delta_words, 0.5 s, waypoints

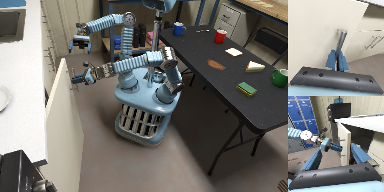R -340 570 981, 11 12 -99, -99 -9 -12, 94. L -344 673 824, -91 40 2, 2 0 100, 12. Camera 1431, 5 68 73, 100 -8 0

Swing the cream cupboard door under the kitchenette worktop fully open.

R right 0 tipaway 0 L right 126 down 1 near 4 cw 8 close 12
